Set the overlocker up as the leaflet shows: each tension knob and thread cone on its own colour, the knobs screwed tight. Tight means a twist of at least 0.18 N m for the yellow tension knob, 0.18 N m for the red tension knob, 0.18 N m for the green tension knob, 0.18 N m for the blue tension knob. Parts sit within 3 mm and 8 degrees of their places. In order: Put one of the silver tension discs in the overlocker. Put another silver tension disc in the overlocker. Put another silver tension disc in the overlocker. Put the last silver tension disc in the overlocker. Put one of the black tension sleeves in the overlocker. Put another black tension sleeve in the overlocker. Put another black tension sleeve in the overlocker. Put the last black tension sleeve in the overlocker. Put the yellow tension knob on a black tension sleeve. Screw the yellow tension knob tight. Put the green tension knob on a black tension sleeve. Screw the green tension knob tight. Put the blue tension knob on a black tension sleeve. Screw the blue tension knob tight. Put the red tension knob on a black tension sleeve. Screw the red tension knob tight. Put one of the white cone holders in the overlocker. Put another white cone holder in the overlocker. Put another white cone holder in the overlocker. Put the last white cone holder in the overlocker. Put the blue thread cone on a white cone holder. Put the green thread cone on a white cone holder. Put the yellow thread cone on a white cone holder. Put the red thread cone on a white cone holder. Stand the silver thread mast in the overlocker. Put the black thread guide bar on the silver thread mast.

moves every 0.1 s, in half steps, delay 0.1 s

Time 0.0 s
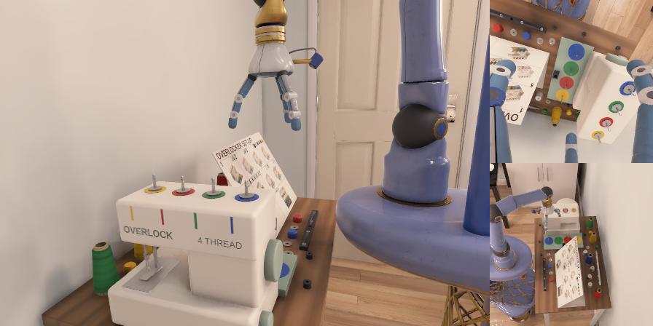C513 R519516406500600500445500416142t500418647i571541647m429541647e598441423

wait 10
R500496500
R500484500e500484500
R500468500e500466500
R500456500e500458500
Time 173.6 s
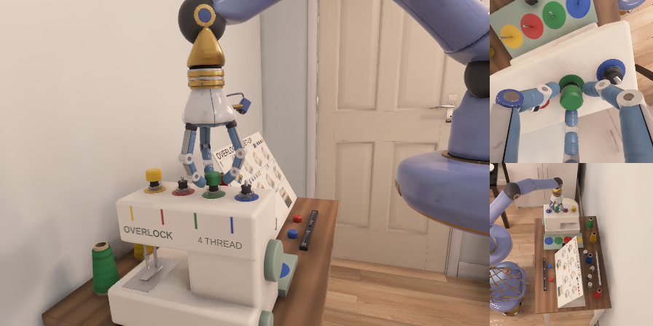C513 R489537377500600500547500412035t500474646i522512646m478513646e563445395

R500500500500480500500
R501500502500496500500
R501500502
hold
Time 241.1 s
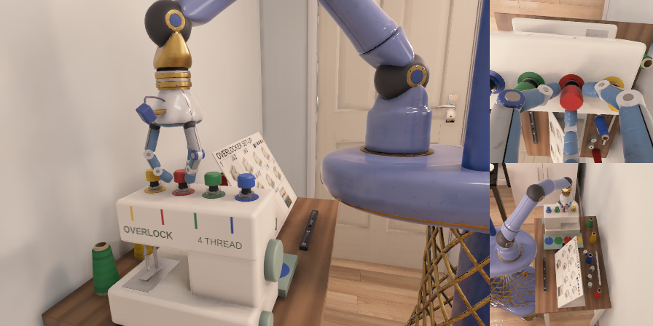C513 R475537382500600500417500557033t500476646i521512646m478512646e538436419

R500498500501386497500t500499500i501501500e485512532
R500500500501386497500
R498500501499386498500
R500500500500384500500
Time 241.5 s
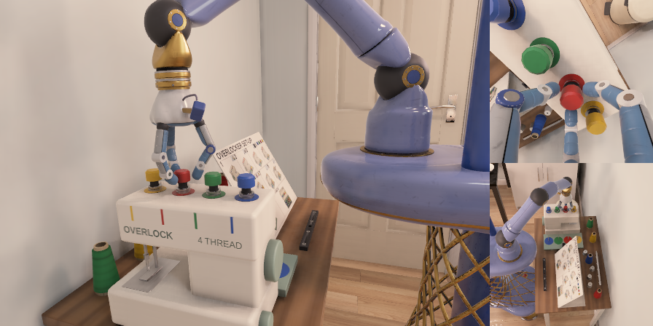C513 R475536382500600500404500474035t500475646i522513646m478512646e534438426

R500500500500384500500
R500500500499386498500
R500500500499386498500e483520533
R501500502500386500500
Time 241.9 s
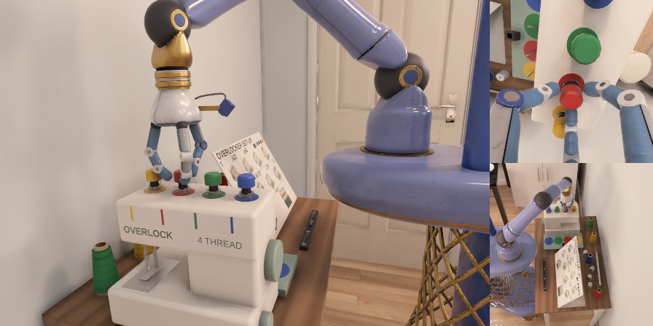C513 R475536382500600500459500409035t500475646i522513646m478513646e532441432

R501500502500386500500
R502500499500386500500
R499500498500386500500
R500500500502384499500
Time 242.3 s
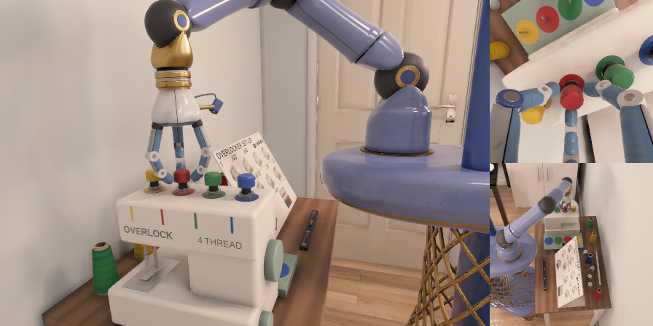C513 R475536382500600500543500410035t500475646i522513646m478513646e529445437

R500500500502386499500e483528526
R502500499499386498500
R501500502499386498500
R500500500500386500500
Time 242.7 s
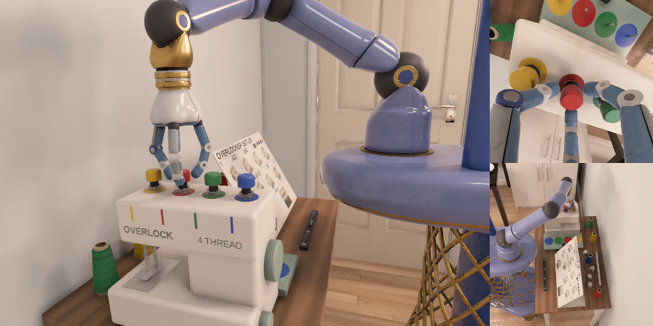C513 R475536382500600500597500475035t500475646i522513646m478513646e526451443

R500500500500386500500
R500500500500386500500e487530519
R500500500500394500500
R500500500500434500500
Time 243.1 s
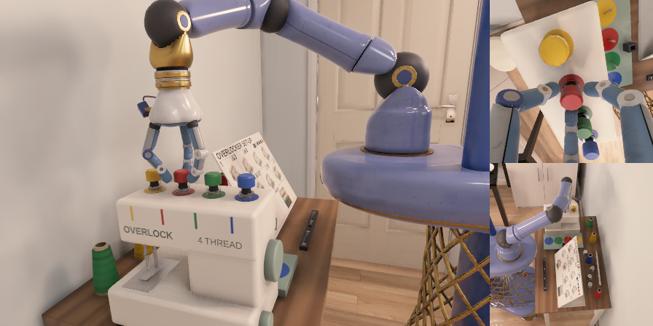C513 R475536382500600500582500558035t500475646i522513646m478513646e523457446

R500500500500478500500
hold
hold
hold
hold
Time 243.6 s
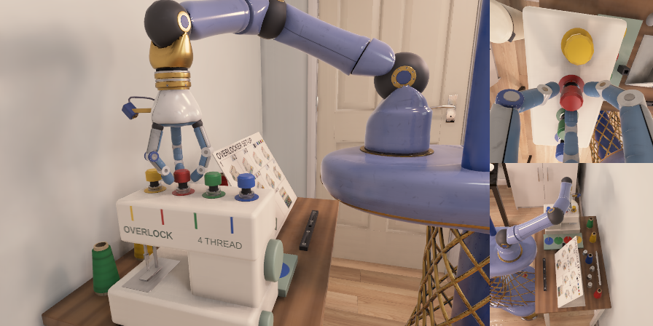C513 R475536382500600500569500572035t500475646i522513646m478513646e523458447

R500498500500504500500t500504500i497498500m504498500
R500498500500508500500
R502500499500510500500t500504500m504498500
R501500502500510500500t500504500i497498500m504498500
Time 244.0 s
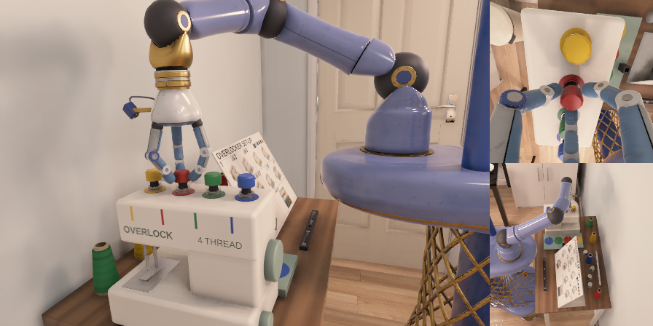C513 R475536382500600500573500569028t500478646i520512646m481511646e523457447

R501500502500510500500t500504500m504498500
R501500502500520500500t500499500i497498500m500501500
R500500500500556500500t500503499i497498499m504498498
R500500500500594500500t500510496i490495495m511493494e508480487
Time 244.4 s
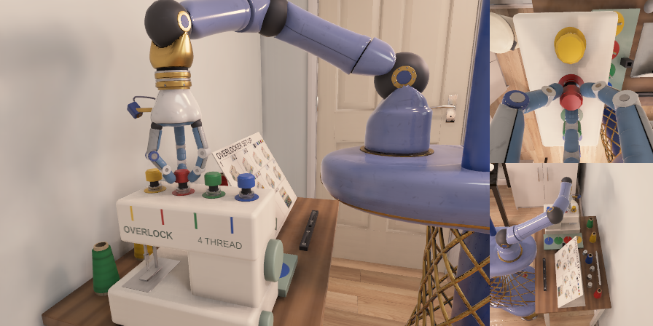C513 R475536383500600500586500550026t500479647i519510646m482512647e524455446

R500500500501610502500t500515493i484492491m517488490
R500500500501614502500t500515492i482491490m518486489
R500498500500614500500t500514493m517486490e511476482
R500498500500614500500
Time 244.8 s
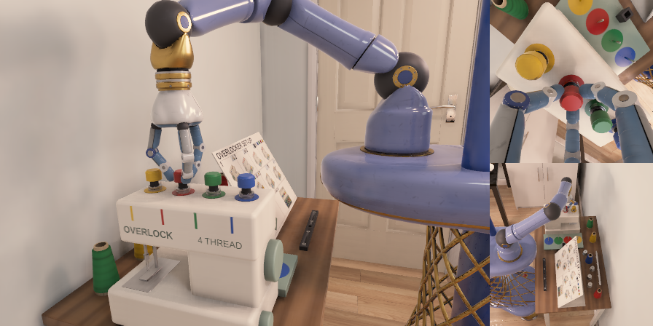C513 R475537382500600500598500479023t500481646i517509645m484511646e526451443

R500498500500614500500i483492491m516486490
R500498500501614502500m516485490
R500498500501614502500
R500498500500614500500e512482479
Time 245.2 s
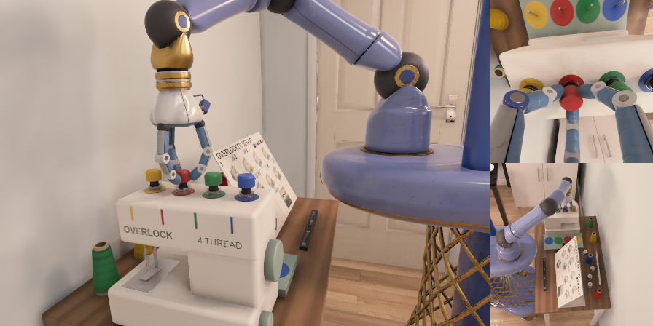C513 R475537382500600500537500407023t500481646i517510645m484511646e529444436

R500498500500612500500
R501498502500614500500
R501498502501614502500m515485490
R501498502501614502500
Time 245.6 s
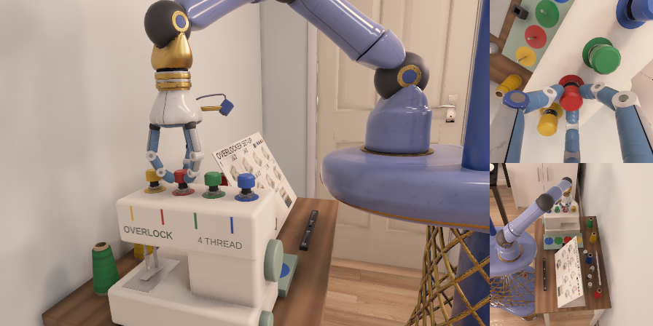C513 R475537382500600500453500412023t500481646i517510645m484511646e532440430

R501498502500612500500
R501498502500614500500
R501498502500614500500e512490479
R501498502501614502500m515484490
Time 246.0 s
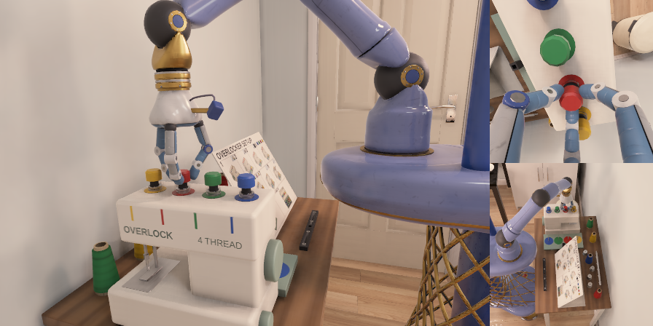C513 R475537382500600500403500478023t500481646i517510645m484511646e535438424

R501498502501614502500
R501498502500612500500
R501498502500614500500
R503498501501614502500
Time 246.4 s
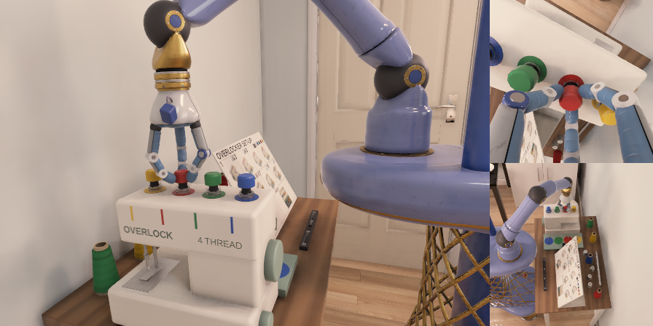C513 R475537382501600500420500560023t500480646i517510645m483510646e537436418

R503498501501614502500
R503498501500614500500
R502498499500614500500e510496480
R502498499501604502500
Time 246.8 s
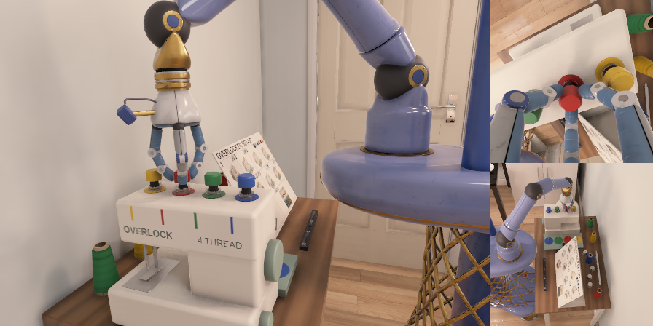C513 R475537383500600500495500600023t500480646i516510645m483510646e540435413

R502498499501564502500t500515493i484493492m515484489
R502498499500524500500
hold
hold
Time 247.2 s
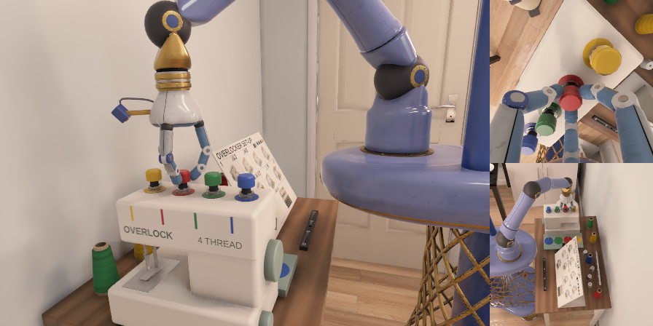C513 R475537383500600500524500597023t500480646i516510645m483509646e541435411

R502498499500494500500t500508497i492496497m508492496
R502498499500490500500t500501500i500499500m501500500
R502498499500488500500t500499500i501500500m500501500
R502498499500480500500t500499500i501500500m499501500
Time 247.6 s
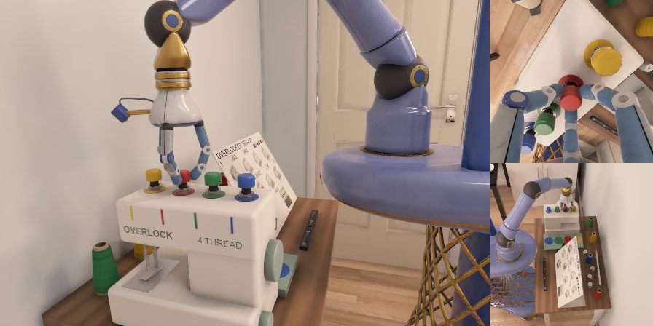C513 R475537382500600500518500598026t500479647i518511646m482511647e541434411

R502500499500444500500t500498499i501501499m498501499
R500500500500404500500t500497499i502501499
R501500502500388500500m498501500
R501500502500386500500t500498500m498501500
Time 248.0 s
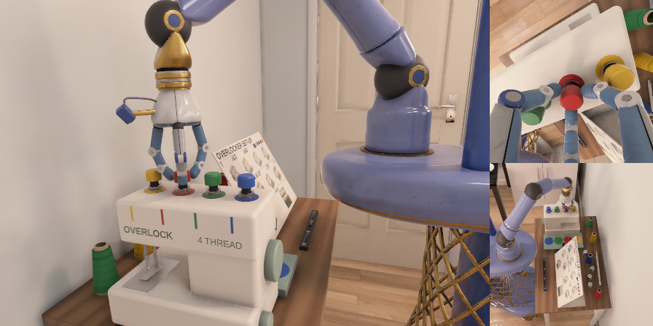C513 R475537382500600500458500591031t500476646i520512645m480511646e539435415

R500500500502384499500
R500500500502386499500i501500501e485510530
R500498500499386498500t500499501i502500501m499501501
R499498503499386498500
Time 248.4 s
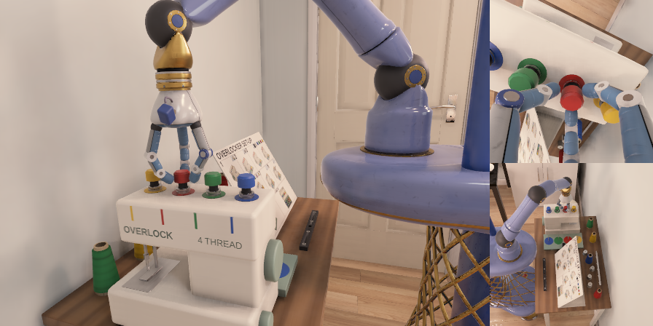C513 R475537382500600500403500526034t500475646i521513646m479512646e536436422

R500500500499386498500
R500500500499386498500
R500500500500386500500
R500500500500386500500
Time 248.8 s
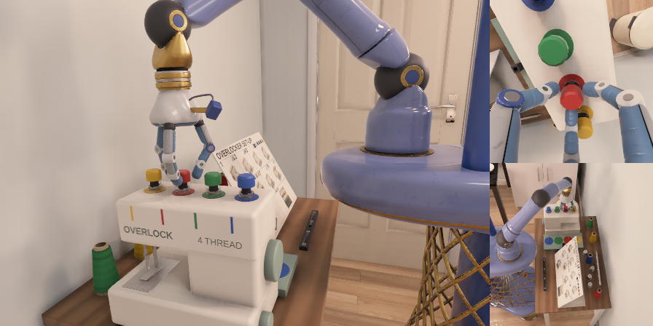C513 R475537383500600500418500443035t500474647i522513646m478513647e534439427

R500500500499386498500
R500500500499386498500e483520531
R500500500500386500500
R500500500500386500500
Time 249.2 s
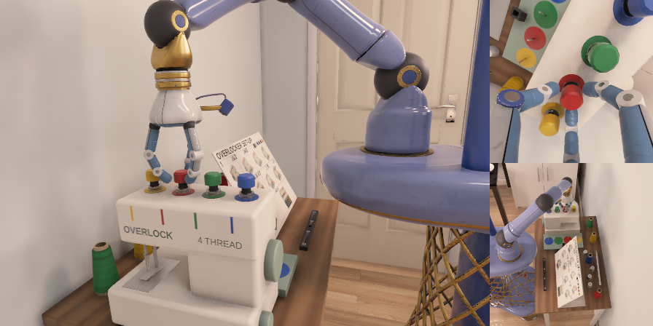C513 R475537382500600500491500400035t500474647i522513646m478513647e531442433

R500500500502386499500
R500500500502384499500e484524528
R501500502500386500500
R500500500499386498500
